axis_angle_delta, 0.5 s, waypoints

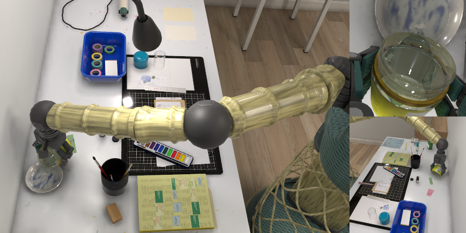R 728 -813 57, -4 -9 -99, 32 -95 8, 82. Camera 1078 -145 1183, -53 -34 -78, -65 75 11

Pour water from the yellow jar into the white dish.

position: 0.0 0.0 0.1; rotation: -0.58 0.81 -0.01 1.0; gripper: 7.8
